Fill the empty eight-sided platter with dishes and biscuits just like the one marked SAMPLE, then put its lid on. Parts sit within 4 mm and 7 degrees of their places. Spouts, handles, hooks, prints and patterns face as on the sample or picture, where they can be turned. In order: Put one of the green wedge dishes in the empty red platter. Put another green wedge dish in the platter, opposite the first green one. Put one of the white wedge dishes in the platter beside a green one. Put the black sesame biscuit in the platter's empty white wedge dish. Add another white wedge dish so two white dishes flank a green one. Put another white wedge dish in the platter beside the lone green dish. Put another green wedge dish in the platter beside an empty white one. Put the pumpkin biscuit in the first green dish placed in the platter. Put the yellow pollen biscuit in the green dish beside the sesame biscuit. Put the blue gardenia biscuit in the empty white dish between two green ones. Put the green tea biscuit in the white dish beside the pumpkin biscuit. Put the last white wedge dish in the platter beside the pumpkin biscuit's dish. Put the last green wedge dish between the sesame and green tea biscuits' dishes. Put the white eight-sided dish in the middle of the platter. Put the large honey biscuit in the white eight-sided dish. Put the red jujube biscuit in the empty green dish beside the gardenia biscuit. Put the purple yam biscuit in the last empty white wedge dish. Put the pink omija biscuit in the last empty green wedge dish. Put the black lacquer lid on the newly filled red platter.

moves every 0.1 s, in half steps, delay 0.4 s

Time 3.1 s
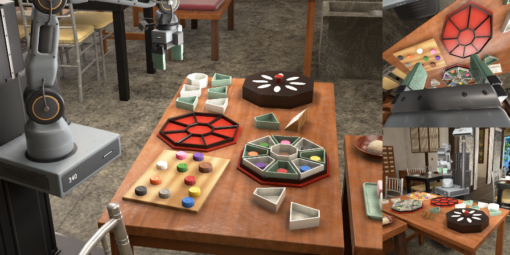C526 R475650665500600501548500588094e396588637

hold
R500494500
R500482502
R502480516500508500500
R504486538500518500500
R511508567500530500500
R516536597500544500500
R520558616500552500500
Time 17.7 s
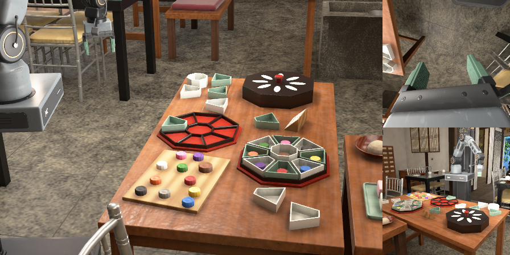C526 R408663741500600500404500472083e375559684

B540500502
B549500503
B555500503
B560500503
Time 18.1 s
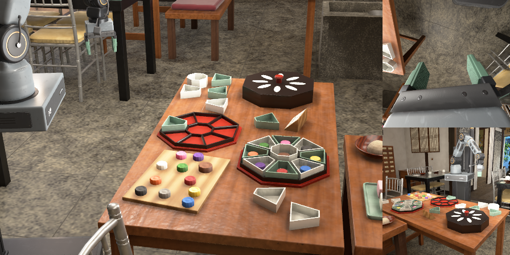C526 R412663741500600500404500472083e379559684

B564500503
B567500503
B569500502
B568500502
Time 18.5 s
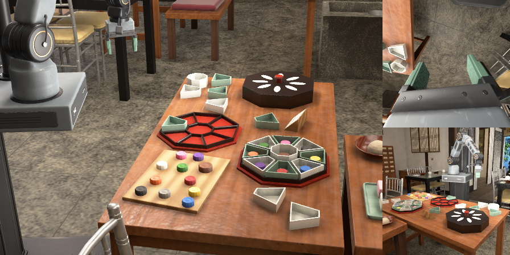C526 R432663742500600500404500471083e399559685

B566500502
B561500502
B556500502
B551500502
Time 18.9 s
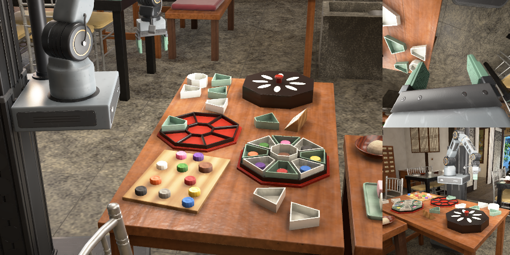C526 R460663743500600500404500471083e428559686

B543500502
B535500501
B526500501
B516500500
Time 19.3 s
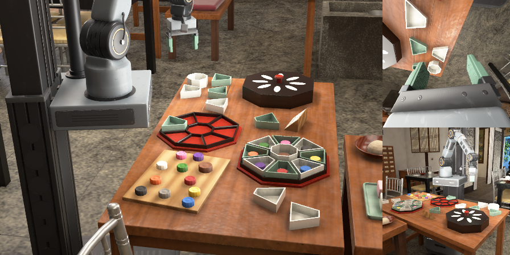C526 R487663744500600500405500470083e455559687

hold
hold
hold
hold
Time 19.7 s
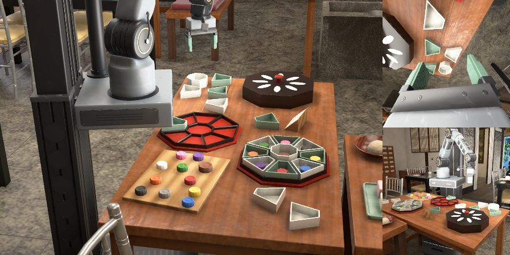C526 R502663745500600500405500470083e470559688

hold
hold
hold
hold
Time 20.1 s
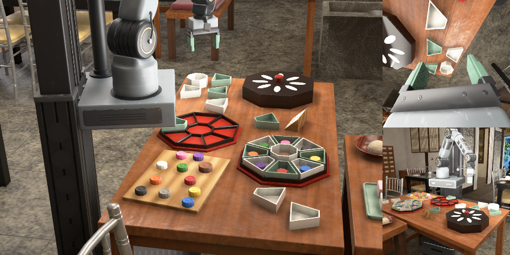C526 R503663745500600500405500469083e472559688

R505502505500504500500
R517520521500514500500
R534544540500526500511
R545562555500538500500
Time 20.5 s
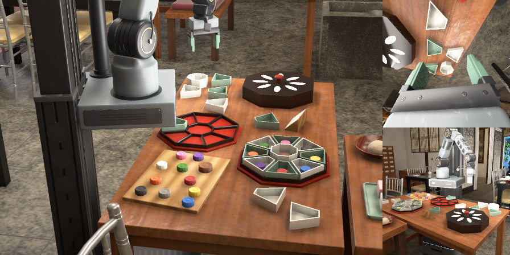C526 R503663745500600500405500470083e472559688

R551570564500542500500
R540572550500532500500
R523572528502518498500
R509572512502510498500
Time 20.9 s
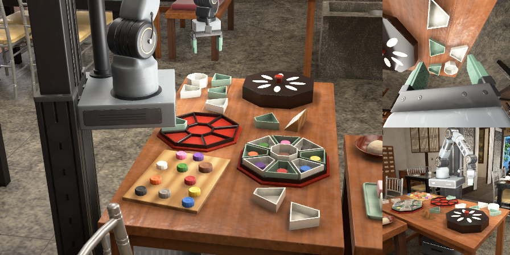C526 R507668749500600500402500480083e475563693

R503574503
R500572500
R500564500
R500546500
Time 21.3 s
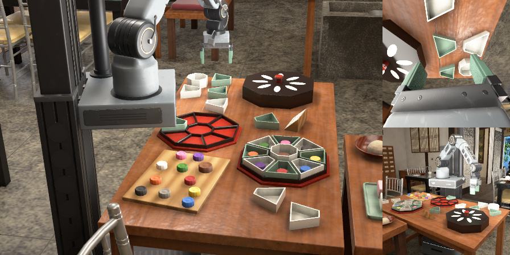C526 R515683760500600500400500503094e483577705

R500528500
R500514500
hold
hold
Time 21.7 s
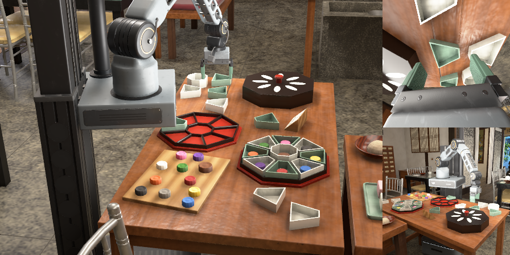C526 R516699760500600500400500505094e486587710

R500498498
hold
hold
hold
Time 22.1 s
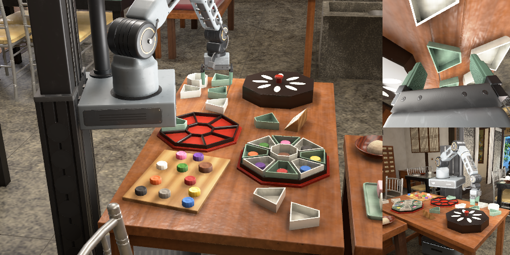C526 R516703760500600500400500505094e487589711

R502502508
R502506516500502502500
R501516512
R501524506
R500530502
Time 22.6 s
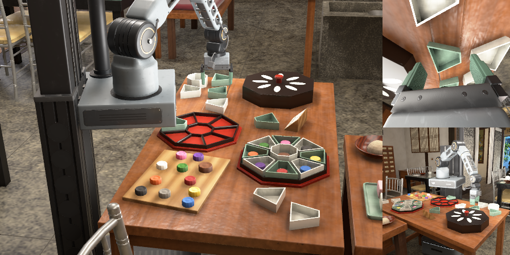C526 R516703760500600500400500505094e487589711

R500532500
R500530500
R500526500500500500474
R500518500
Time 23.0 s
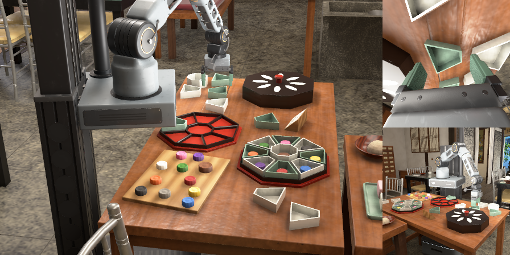C526 R516706762499600500400499506094e487593713

R500510500
hold
hold
hold
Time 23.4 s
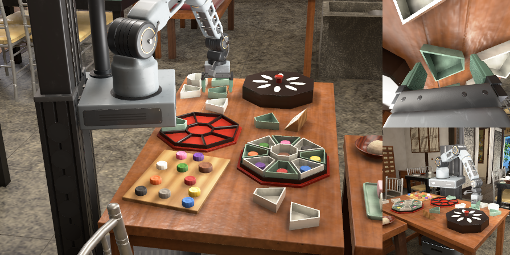C526 R516712762499600500400499506094e489598715

hold
hold
hold
R500490500500500500493
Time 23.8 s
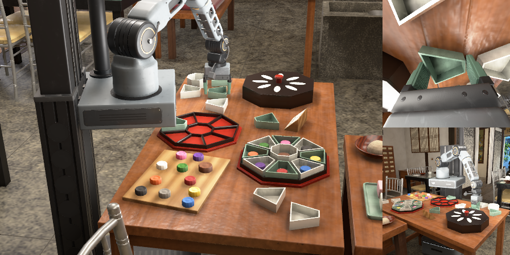C526 R516714762500600500400500506074e489599715

R500476498500500500504
R501452485
R501432467500502500500
R502434434500504500500
R503450403500506500500
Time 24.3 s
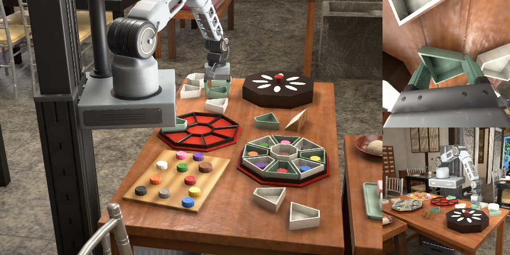C526 R516713762499600500400499506073e489598715

R504474382500506500500
R504490374498508500500
R504500372498508500500
R504500372498508500500
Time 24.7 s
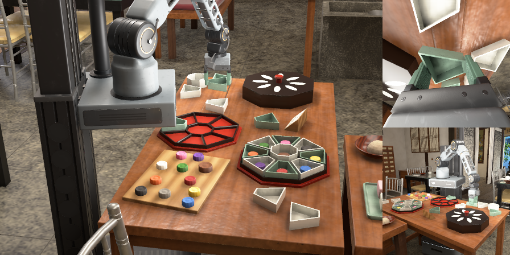C526 R516701755500600500400500507073e487586708

R504500370500508500500
R504500370500506500500
R504502372498506500500
R504502372498508500500
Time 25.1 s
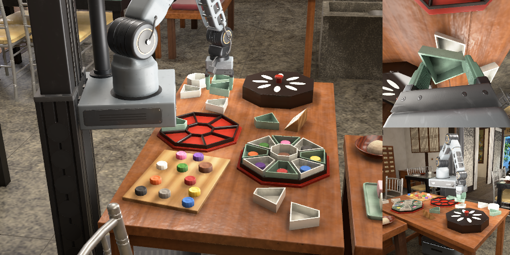C526 R517697728500600501401500513073e490574696

R504504380498508498500
R503510393498506498500
R501520422500504500500
R502528452
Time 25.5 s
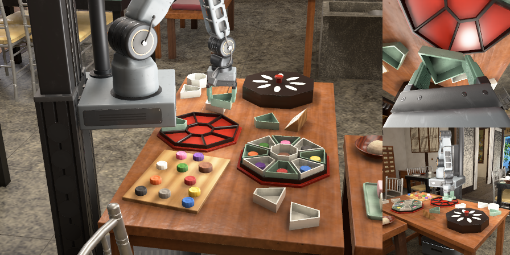C526 R518697700500600501402500518073e495568682

R503522479
hold
hold
hold
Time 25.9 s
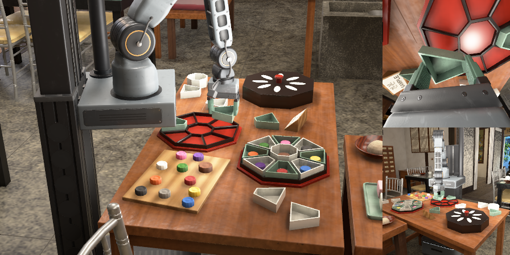C526 R519699678500600501403500523073e500567670

hold
R500500500
hold
hold
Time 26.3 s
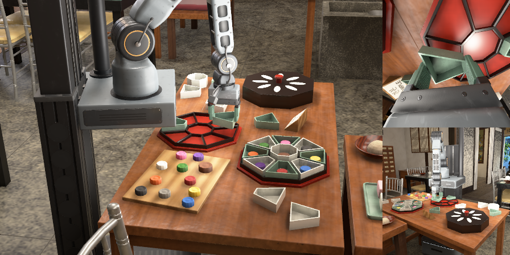C526 R519702675500600500403500523073e503569669

R500504500498502500500
R500508500498504500500
R500518500
R500528500
R500534500
R500532500500500500510
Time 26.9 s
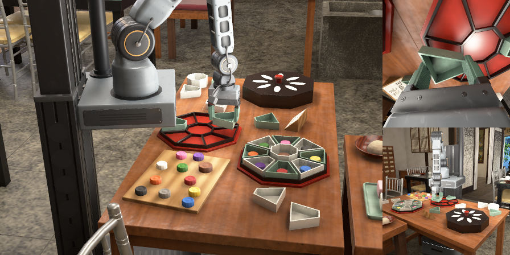C526 R519703675500600500403500524073e503570669

R500522500
R500510500
R500504500
hold
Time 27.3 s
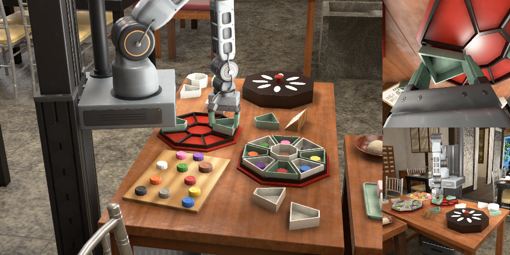C526 R519709675500600500403500524073e507574671

hold
hold
hold
hold
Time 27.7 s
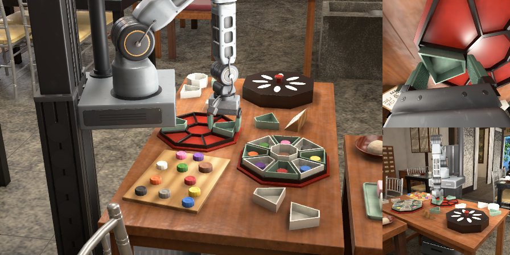C526 R519712675500600500403500524083e510577672

R500490498
R501476494
R507454476
R516438453500500500511
R526444422500498500500
R532464398
R540482384500498500500
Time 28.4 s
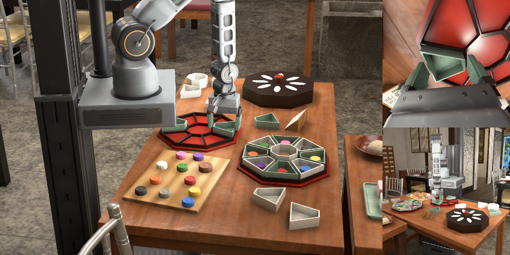C526 R519709675500600499403500524083e508575671

R542494376
R540500376498498500500
R540502376
R540502376498498500500
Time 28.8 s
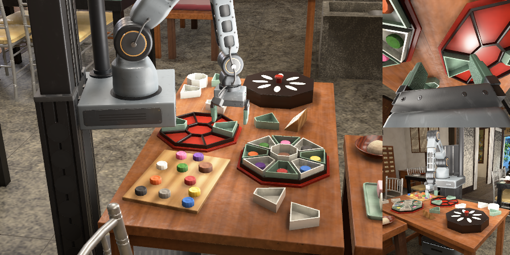C526 R524698660500600500403500524094e503566657

R540502376
R541500374498498500500
R542500376498496500500
R542502376
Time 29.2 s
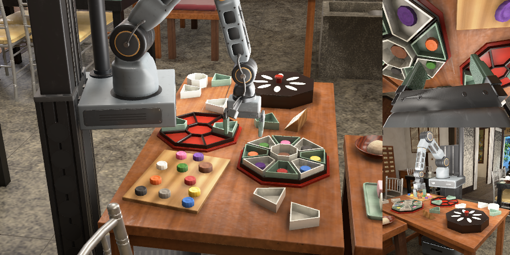C526 R534697633500600500402500522094e503568639

R542502376
R542502376498498498500
R542500376
R540500376500498500500
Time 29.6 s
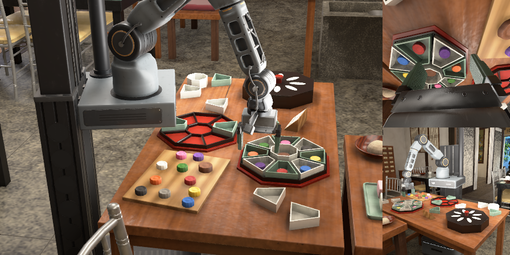C526 R542697607500600500402500520094e504574625

R542502376500498500500
R542502376
R539504383498498500500
R533514402
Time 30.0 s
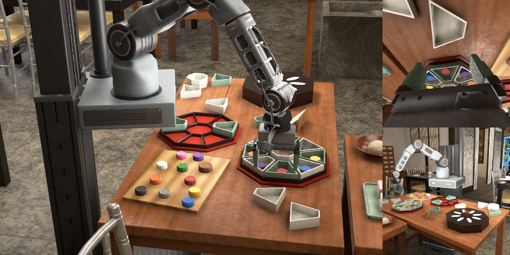C526 R552697580500600500402500519094e505584613

R525524427
R515524458
R506520482
R503512495
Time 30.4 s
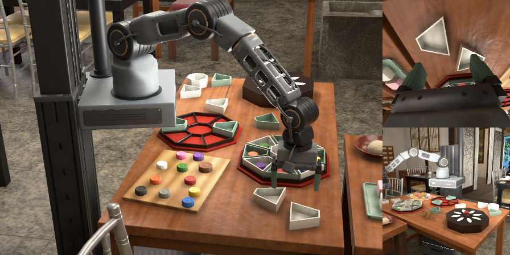C526 R560697554500600501401500517094e507602601

hold
hold
hold
hold
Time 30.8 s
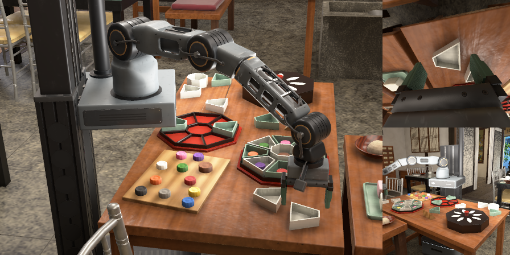C526 R564701543500600500401500517094e507619597

R502502510
R506506519
R507516521500502500500
R506526517
R503534512
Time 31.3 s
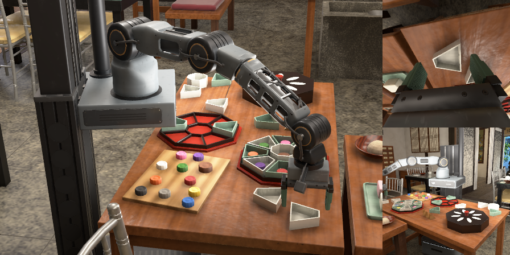C526 R564702543500600500401500517094e507619597

R501536504
R500534500
R500530500500500500474
R500520500
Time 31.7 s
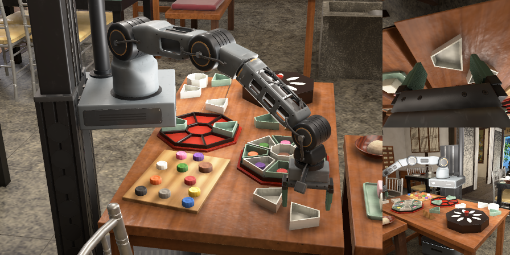C526 R565705547500600500402500518094e508619598

hold
R500502500
hold
hold
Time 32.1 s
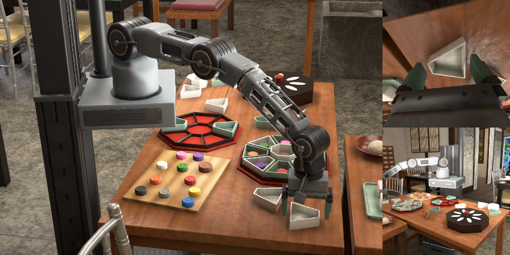C526 R565713548500600500402500518094e509625598

hold
hold
R500500500500500500493
R500500500500500500504
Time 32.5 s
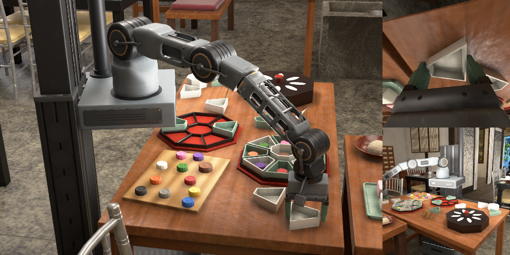C526 R565714548500600500402500518073e509626598

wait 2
R500490500
R498478502500502500500
R495452513500506500500
R491432531500514500500
R481430562500530500500
R470446593500544500500
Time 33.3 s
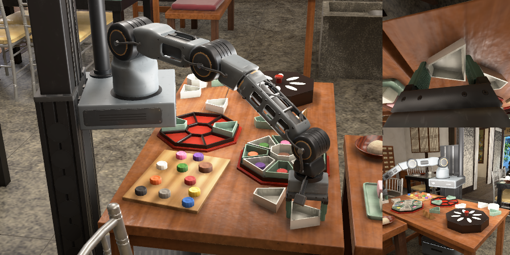C526 R566713548500600500402500518073e509626598

R464470613500552500500
R460490622502558500500
R458500624502560500500
R460500622502558502500
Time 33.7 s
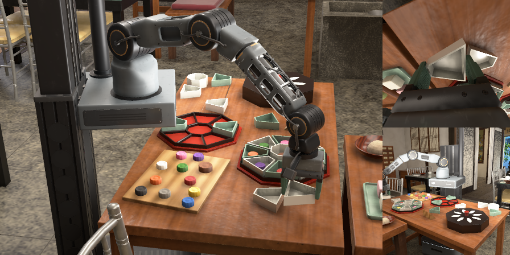C526 R562700557501600499406501534073e508606601

R460500624502558502500
R460502624502560500500
R460502624502560500500
R460502624502560500500
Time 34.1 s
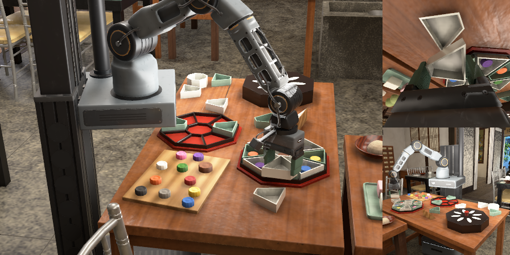C526 R553697583501600499429501570073e506585613

R460500624500558500500
R461500626502558502500
R461502626502560502500
R462502623502560500500
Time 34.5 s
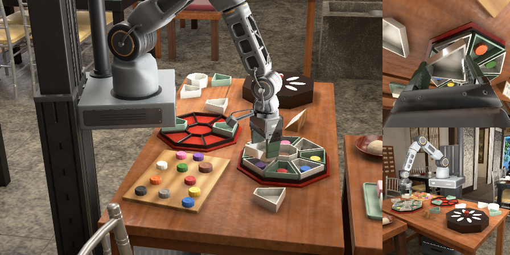C526 R544697610501600500466501594073e505575625

R460502624502560500500
R461502626502560500500
R461500626502560500500
R460500624502558500500
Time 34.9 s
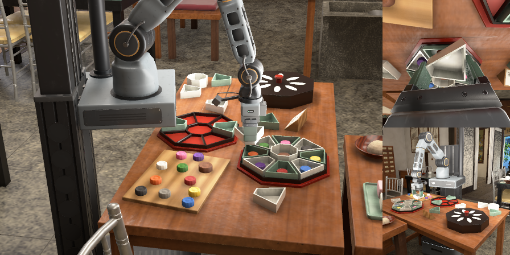C526 R535697636500600499510501599073e504569640

R460502624502558502500
R462504621502558502500
R468512604502550500500
R476520583502540500500
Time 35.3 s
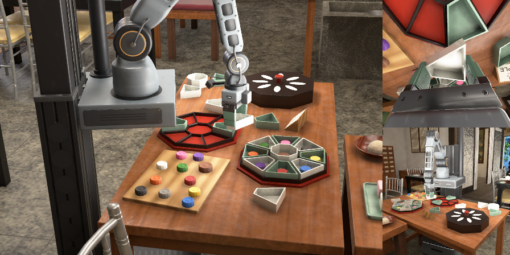C526 R526697663501600499552500585073e502566657

R486524554500526502500
R494522528500512500500
R498514509
hold
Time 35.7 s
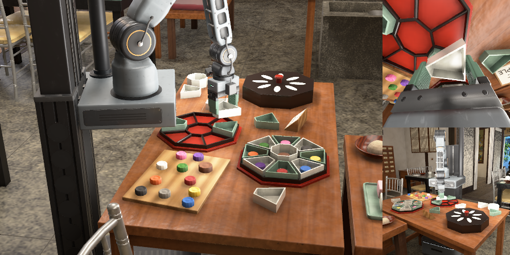C526 R518699686501600500581500559073e498566674

hold
hold
hold
R500502502500500502500
